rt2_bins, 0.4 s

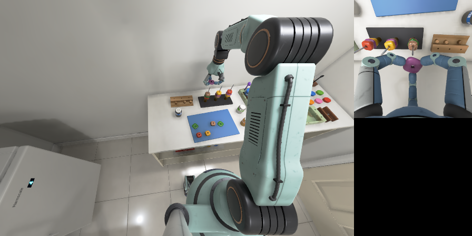R 595 2 192, 1 0 -100, 37 93 0, 34, tips 0 -25 132, 22 12 132, -22 12 132. Base. Camera 35 211 731, 49 0 -87, 1 -100 0

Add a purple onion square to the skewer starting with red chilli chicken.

0 124 127 108 128 128 128 219 128 128 128 128 128 128 128 128 128 128 128 128
